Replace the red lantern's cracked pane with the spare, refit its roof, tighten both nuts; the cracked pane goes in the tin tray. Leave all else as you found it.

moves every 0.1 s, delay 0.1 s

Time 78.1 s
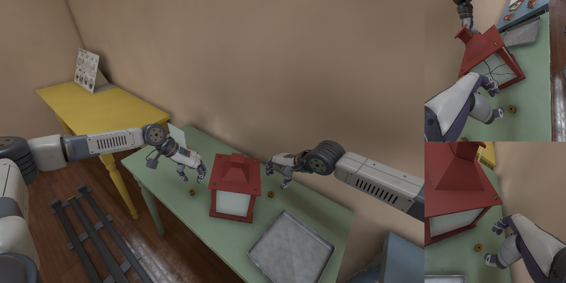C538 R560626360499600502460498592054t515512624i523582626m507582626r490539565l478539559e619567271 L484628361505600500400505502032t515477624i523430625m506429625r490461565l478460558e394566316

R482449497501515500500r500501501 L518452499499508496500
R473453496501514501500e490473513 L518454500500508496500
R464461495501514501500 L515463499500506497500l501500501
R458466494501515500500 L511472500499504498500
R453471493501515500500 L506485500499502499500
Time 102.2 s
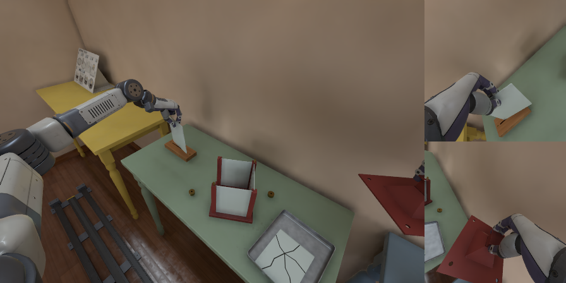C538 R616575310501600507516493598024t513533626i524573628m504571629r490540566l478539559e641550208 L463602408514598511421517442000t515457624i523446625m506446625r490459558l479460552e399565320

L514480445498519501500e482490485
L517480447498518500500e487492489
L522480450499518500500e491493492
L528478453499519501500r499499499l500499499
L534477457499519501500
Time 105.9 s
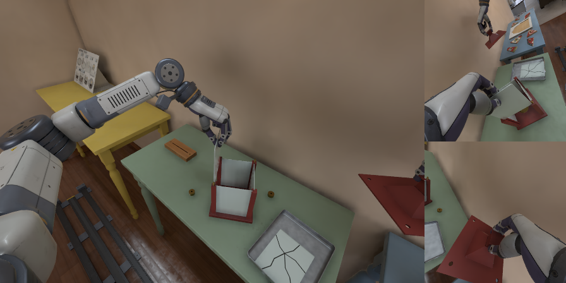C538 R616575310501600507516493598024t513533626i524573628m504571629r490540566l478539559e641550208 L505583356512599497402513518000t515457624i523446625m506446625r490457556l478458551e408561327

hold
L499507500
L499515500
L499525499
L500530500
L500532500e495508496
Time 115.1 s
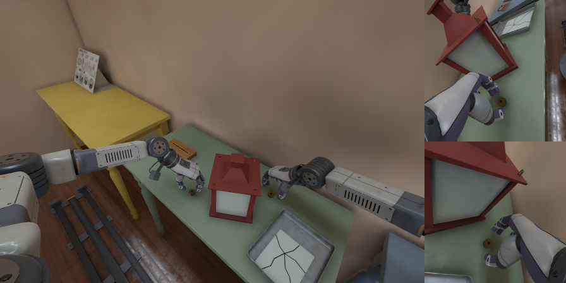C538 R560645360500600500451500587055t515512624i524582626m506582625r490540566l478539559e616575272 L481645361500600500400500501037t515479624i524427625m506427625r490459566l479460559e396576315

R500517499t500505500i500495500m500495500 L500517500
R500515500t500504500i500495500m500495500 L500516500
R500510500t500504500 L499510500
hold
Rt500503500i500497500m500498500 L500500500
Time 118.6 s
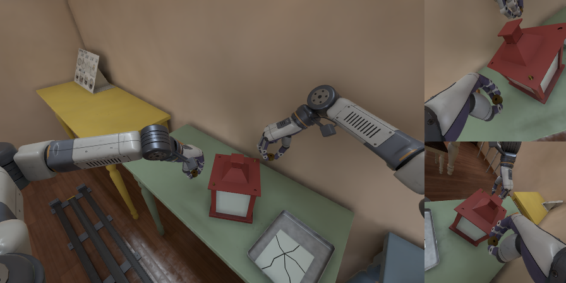C538 R549602363500600500400500508015t515532624i525563625m506562625r490542556l478541551e598560288 L486618356500600500443500418016t515468624i523436625m505438625r490457556l478459551e392568313

R477503508500484500500 L512484488500480500500
R486513504500489500500 L513485488500480500500
R495513502 L514485488500480500500
R500506501500498500500 L514485488499480500500
L513485487499479500500
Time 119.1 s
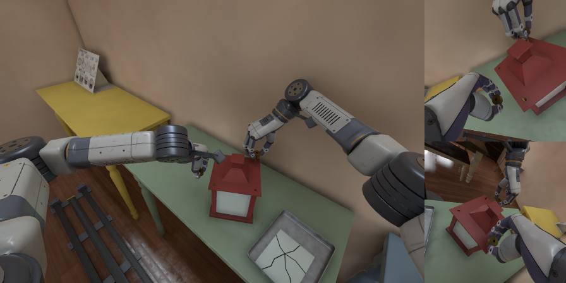C538 R540603366500600500401500484015t515532624i525563625m506562625r490542556l478541551e581559296 L492610351500600500474501403016t515468624i523436625m505438625r490457556l478459551e402570321

L512485487500479501500e536497522
L513486487500480501500e539493521
L514487487500480501500e538487520
L515490486499480500500e537480518
R500500499 L515492486500481500500e537468516
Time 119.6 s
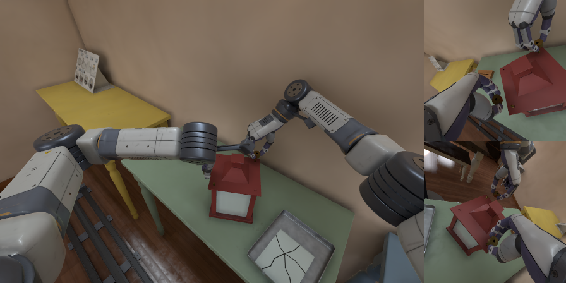C538 R540604366500600500401500484015t515532624i525563625m506562625r490542556l478541551e580559296 L498603344500600500509500400016t515468624i523436625m505438625r490457556l478459551e420569332

L511501489500484500500e528471511
L506509494500489500500e516479506
L502511497499494500500t500481493i499512496m500509496
Lt500485495i499510497m501507497l500500499
hold
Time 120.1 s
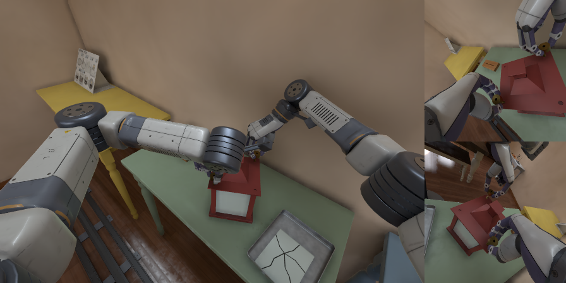C538 R540603366500600500401500484015t515532624i525563625m506562625r490542556l478541551e580559296 L503603340500600500532500405016t515468624i523436625m505438625r490457556l478459551e431557337

hold
hold
R500502500 L500501501e499496500
R500504500e500498500 L499503501e499495501
R500505500 L500504501e500493500
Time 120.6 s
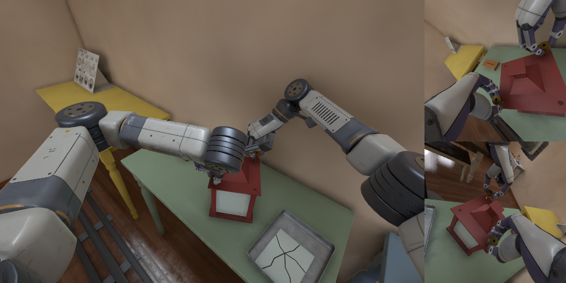C538 R540603366500600500401500484015t515532624i525563625m506562625r490542556l478541551e580559296 L503603340500600500533500405017t514468624i524437625m507437625r490457555l478459550e431557337

R500504500t503522492i496485495r500501500 L500505500e500493500
R500504500 L500505500e501493501
R500503500 L500504500e500493500
R500504500 L500503500e500492500
R500504500 L500503500e500492500
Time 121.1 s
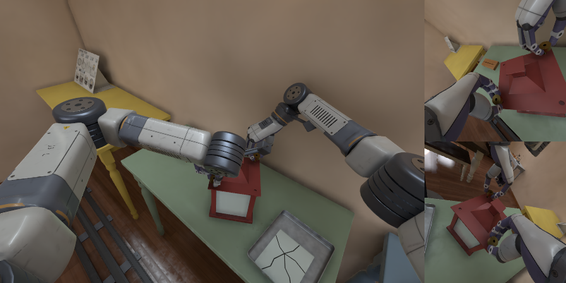C538 R540606366500600500401500484015t516532624i523563626m506562624r490543556l478541551e580560296 L503607340500600500533500405017t514468624i524437625m507437625r490457555l478459550e431555337

R500505500 L500505499e501493500
R500506500 L500505500e501494500
L500505500t502484495e501496500
Lt503483495i498510497m499508497
Lt503485495m499507497
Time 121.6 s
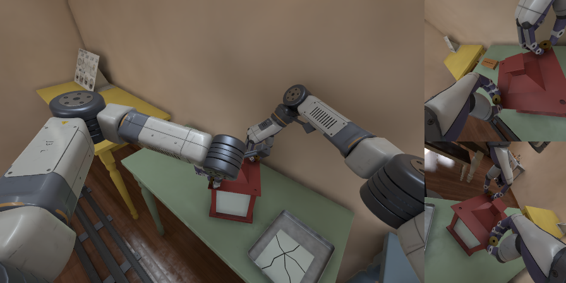C538 R540607366500600500401500484015t516532624i523563626m506561624r490543556l478541551e581560296 L503608340500600500533500405016t514468624i524437625m507437625r490457555l478459550e431551337

Lt503482494i498511497m499508497
Lt504479493i498512496m500509496
R501501500500504499500t501523492 L500501499500504500500t504477492i498513496m500510496
R501501500500512499500 L500501499500511500500e491493497
R502501499500524500500 L500501500500524500500i498513495
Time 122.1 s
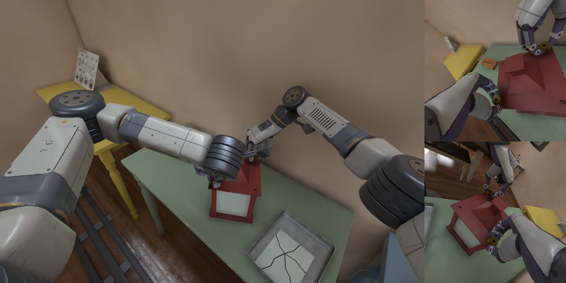C538 R539608366500600500401500486015t516532624i523563626m506561624r490543556l478541551e581561295 L503608340500600500531500405016t514468624i524437625m507438625r490457555l478459550e431551337

R502501499500538500500 L500501500500538500500i498514495
R501501500500547500500e550496477 L500501500500547500500e451498482
R501501500501548500500e541483479 L500501500500548500500
R501501500501546500500 L500501500500546500500
R501501500501544501500t504522492i498486495 L500501500500544500500
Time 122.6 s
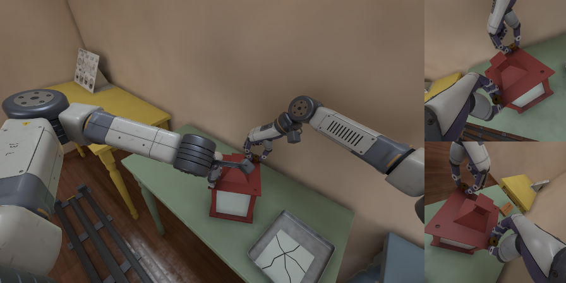C538 R539608366501600500411501545016t513532624i523562625m507562625r490543556l478541551e601560287 L503608340500600500471500404016t515468624i524437625m507438625r490457555l478459550e414548330

R502501500500543501500e510469492 L500501500500542500500
R501501500500541500500e502475497 L500501500500541500500
R501501500500540500500e497495502 L500501500499541500500
R501501500500541500500e495512504 L500501500499541500500
R501501500500542500500 L500501500499540500500
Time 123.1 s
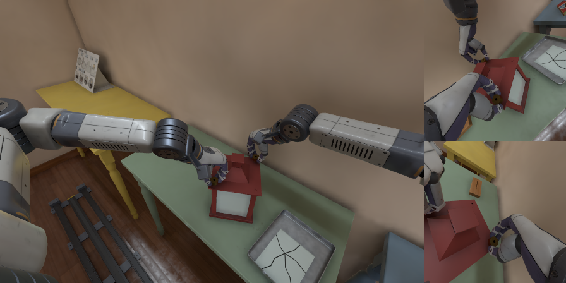C538 R539608366500600500463500593016t514532624i524562625m507562625r490543556l478541551e606549284 L503608341499600500415500448016t515468624i524437625m507438625r490457555l478459550e400548321

R501501500500542500500 L500501500500540499500
R500501500500542499500 L500501500500541500500e508512507
R500501500500543500500 L500501500500543500500e513521511
R500501500499547500500 L501502500499548500500
R501501500499553500500t505521492i498487495m499491496 L501502500499553500500
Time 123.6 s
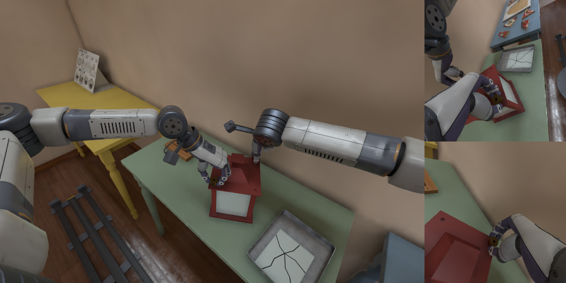C538 R539608366500600500532500595016t514531624i524562625m507562624r490543556l478541551e596551290 L503608341500600500401500515016t515468624i524437625m507438625r490457555l478459550e402552323

R500501501499556499500t505522492 L501501500500556500500e540506523
R500501500500550499500t504521493 L501501500500551500500
R500501499500530499500t504525491 L500501500500532501500
R500501499500511500500i498487496
hold
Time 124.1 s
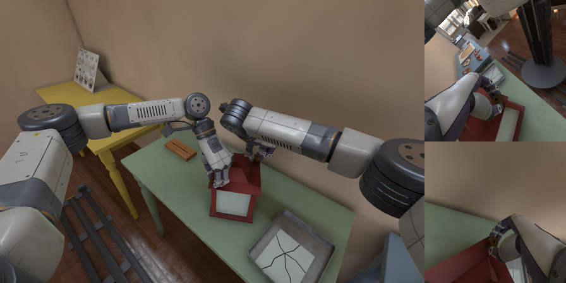C538 R539608366500600500591500542015t515531624i524562625m506561624r490543556l478541551e576553297 L503608341501600499442501582016t515468624i524437625m507438625r490457555l478459550e418556332

hold
R500501500500496500500t503522493i497487496m500492497 L500501499500496500500t503479493i498512496m499508497
R501501500499489500500t501510497i498494498m500496498e511495497 L500501499500489500500t501490497i499506498m500504498
R501501500499471500500t500499500i500501500m500501500 L499501499500472500500t500501500i500499500m500499500
R501501501500454500500t499497500i500503500m500503500 L500501500501455501500t500502500i500497500m500497500
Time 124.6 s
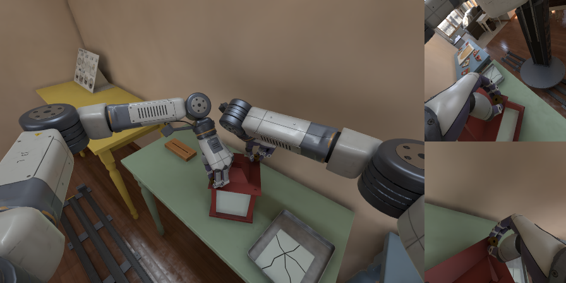C538 R539608366500600500589500546016t515531624i524562626m506561624r490543556l478541551e577553297 L503608341500600500439501579016t515469624i524437625m506438625r490457555l478459550e417556332

R501501500500447500500t499496500i501505500m500505500e548496482 L500501500500447500500t501504500i500495500m500496500
R500500500500447500500t499495500i500506500m500507501r500498502l500499502 L500500500500447500500t501504500i500495500m500496500
R500499500500450501500r500499504l500498505e539498481 L500499500500451499500i500498500e474488482
R499499500500454501500t500498500i499502500r500497505 L500498500501455499500t500502500i500499500r500501504l501502502
R500499500500457501500r500499506 L500499499500457499500m500499500l501502505
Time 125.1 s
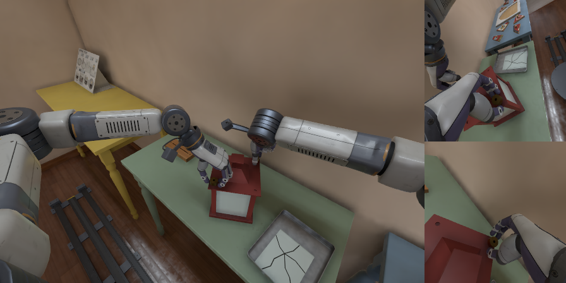C538 R539609366501600499527500596028t515525624i525569626m506568625r490541558l478540553e597552289 L503609341499600500400499510027t515474624i524432625m507433625r490457555l478459550e402553323

R500499500500458501500l501499503e520500487 L500500499500458500500t500501500r500502507l500501504
R501499501500458501500r500500504 L500500500500458500500m500499500r500501504l500501506
R501499501501458501500l501499502 L501500501500458500500
R500499501501458501500r500500502l500500502 L501498501500458499500r500500502l501500504
R500500500500457501500 L501499501500457500500l501500502
